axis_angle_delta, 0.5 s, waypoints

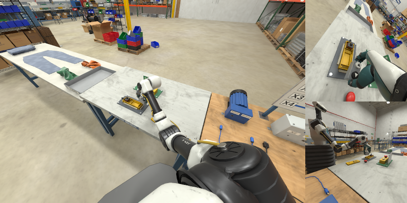R 588 -258 106, 0 0 -100, 97 25 -1, 61, tips 15 7 125, 24 83 125, 6 84 125, -10 42 56, -22 42 51. Base. Head -30 45. Camera 66 -45 648, 61 -35 -71, -50 -87 0

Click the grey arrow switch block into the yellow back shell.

position: -0.1 0.0 0.1; rotation: 0.28 -0.95 -0.16 0.1; gripper: 4.7; thumb: 0.3 4.4 -1.0; index: -0.1 -2.3 -0.4; middle: -0.1 -2.1 -0.5; ring: -0.1 0.0 0.1; little: 0.1 -0.1 0.1
base: 0.4 -0.5 6.6
head: 0.1 0.0
